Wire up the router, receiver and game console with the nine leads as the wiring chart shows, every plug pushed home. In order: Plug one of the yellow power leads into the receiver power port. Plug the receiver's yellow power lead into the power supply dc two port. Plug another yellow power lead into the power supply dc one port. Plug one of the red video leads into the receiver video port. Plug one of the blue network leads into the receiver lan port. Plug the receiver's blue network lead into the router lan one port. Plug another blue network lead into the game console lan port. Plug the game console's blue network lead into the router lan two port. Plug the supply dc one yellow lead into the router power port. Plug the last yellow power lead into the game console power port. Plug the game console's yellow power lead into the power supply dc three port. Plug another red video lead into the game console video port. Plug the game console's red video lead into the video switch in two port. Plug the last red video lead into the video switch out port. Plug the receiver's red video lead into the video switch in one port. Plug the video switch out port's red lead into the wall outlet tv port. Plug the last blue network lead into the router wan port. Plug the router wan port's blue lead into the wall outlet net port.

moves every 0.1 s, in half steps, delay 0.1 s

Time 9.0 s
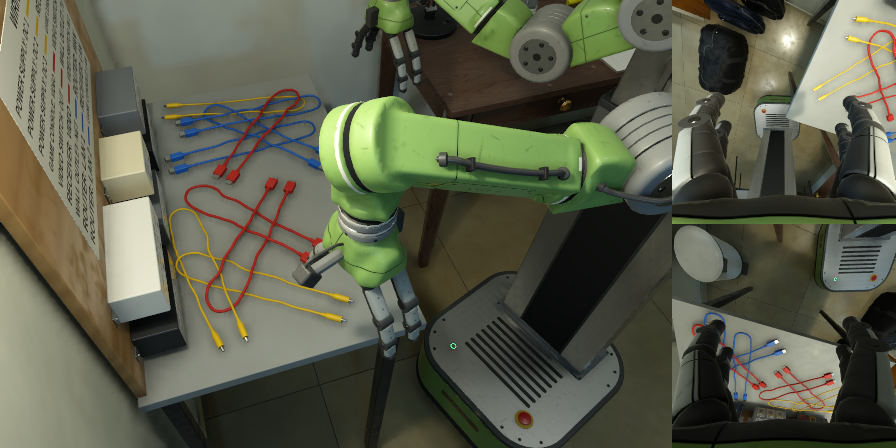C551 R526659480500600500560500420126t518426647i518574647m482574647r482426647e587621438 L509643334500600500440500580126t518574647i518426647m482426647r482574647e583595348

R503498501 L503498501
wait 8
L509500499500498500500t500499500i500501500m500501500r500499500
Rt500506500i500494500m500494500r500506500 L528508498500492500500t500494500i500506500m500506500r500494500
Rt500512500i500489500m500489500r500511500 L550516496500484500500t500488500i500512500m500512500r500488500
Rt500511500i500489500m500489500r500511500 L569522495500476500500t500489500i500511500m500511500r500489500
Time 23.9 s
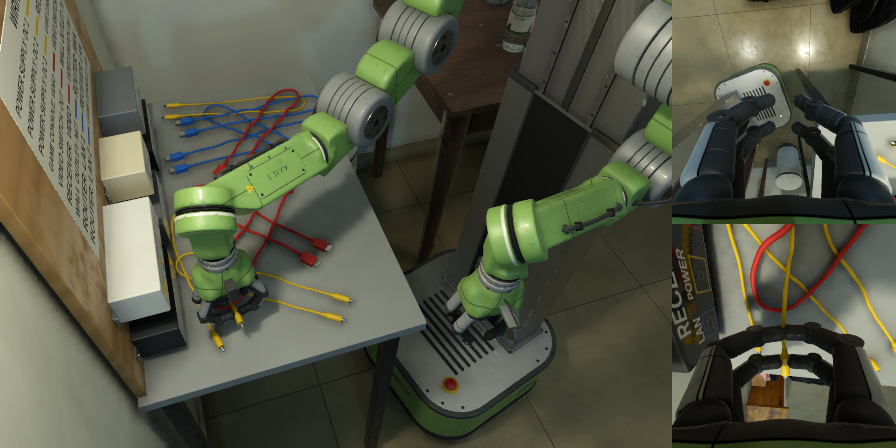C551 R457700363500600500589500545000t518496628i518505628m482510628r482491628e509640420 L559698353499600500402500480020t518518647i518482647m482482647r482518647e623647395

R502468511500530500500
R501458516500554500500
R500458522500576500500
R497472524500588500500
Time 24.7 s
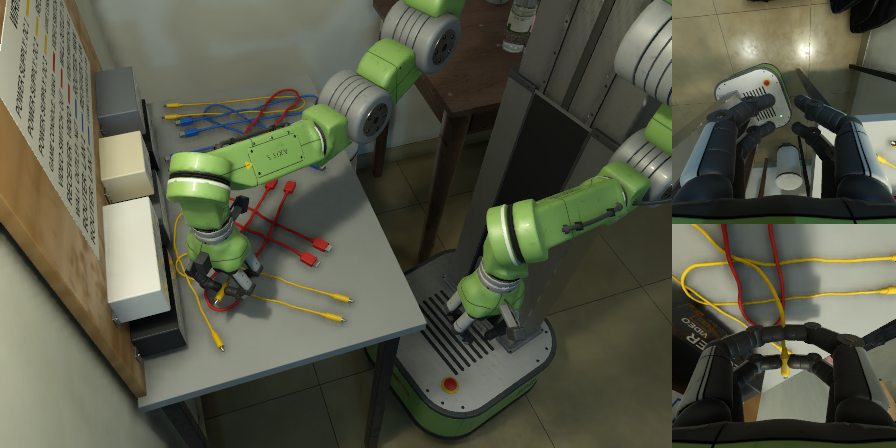C551 R456691370500600500586500449000t518496628i518505628m482510628r482491628e509642425 L559698353500600500402500480020t518518647i518482647m482482647r482518647e623647395

R492514524500592500500
R493536522502578499500
R488556518500558500500
R478556507500534500500
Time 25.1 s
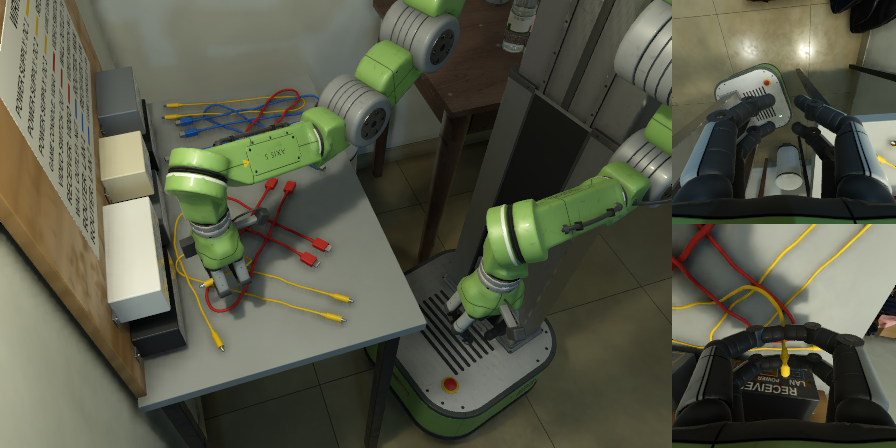C551 R454695374500600500545500411000t518496628i518505628m482510628r482491628e509646427 L559698353499600500402500480020t518518647i518482647m482482647r482518647e623647395

R473546499498516501500
R476528497
R483514497
R490502499
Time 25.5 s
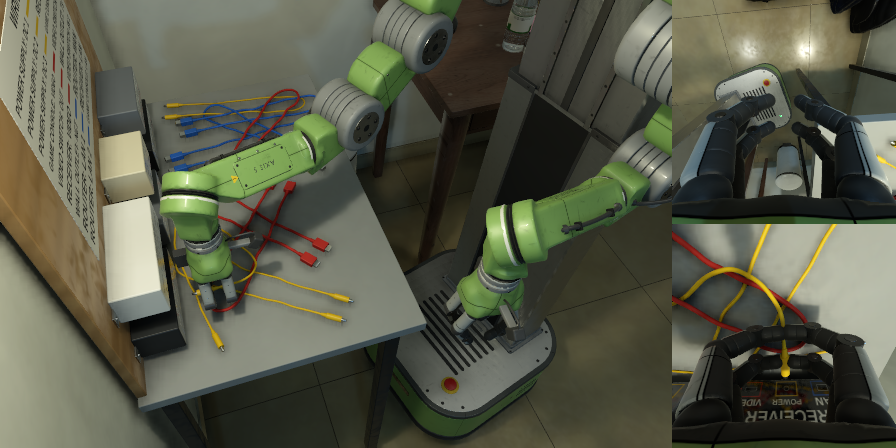C551 R449705375500600500529500404000t518496628i518505628m482510628r482491628e506647426 L559698353500600500402500480020t518518647i518482647m482482647r482518647e623647395

hold
hold
hold
hold
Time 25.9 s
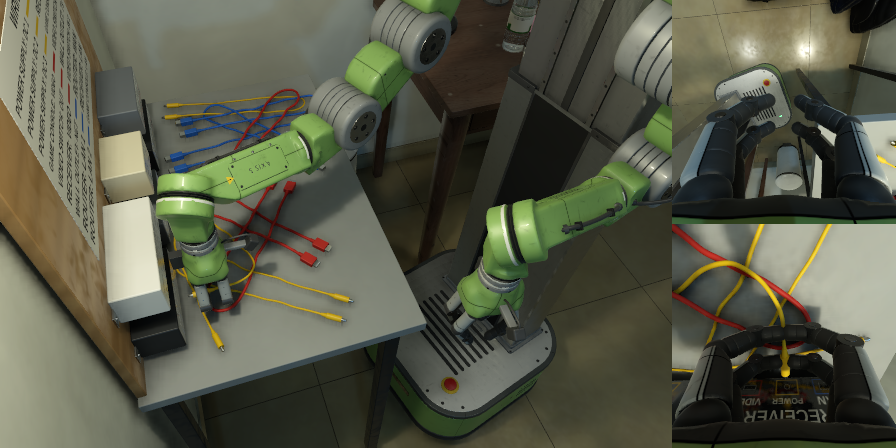C551 R447706375500600500529500404000t518496628i518505628m482510628r482491628e505646426 L559698353500600500402500480020t518518647i518482647m482482647r482518647e624647395

R499498498
R496498498
R489498498
R485498496
R484500494
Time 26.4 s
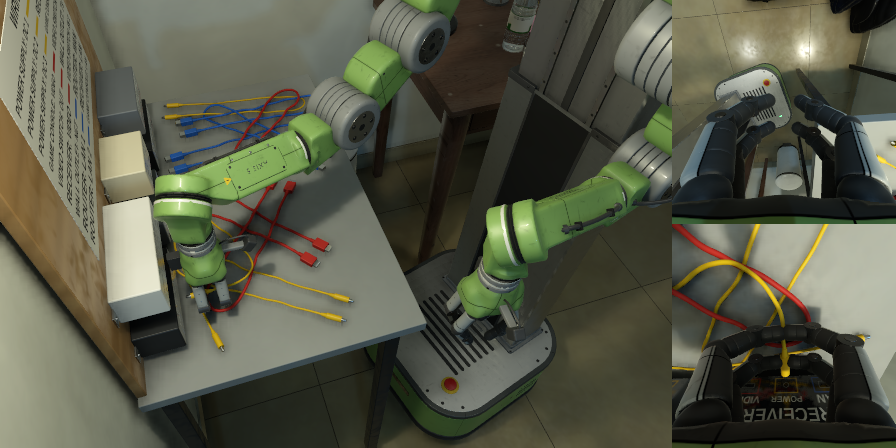C551 R446706374500600500529500404000t518496628i518505628m482510628r482491628e504645425 L559698353499600500402500480020t518518647i518482647m482482647r482518647e623647395

R484498494
R486498497
R492498498
hold
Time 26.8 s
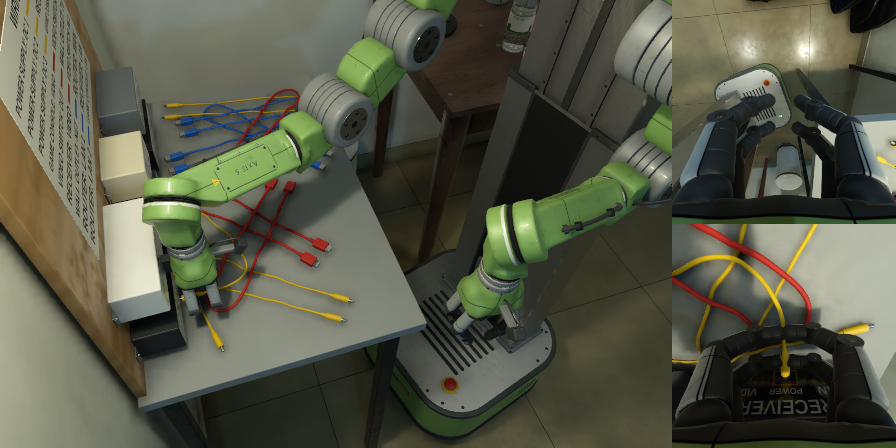C551 R443706373500600500529500404000t518496628i518505628m482510628r482491628e501642423 L559698353499600500402499480020t518518647i518482647m482482647r482518647e623647395

R496498501
hold
hold
R493498500
R489498498
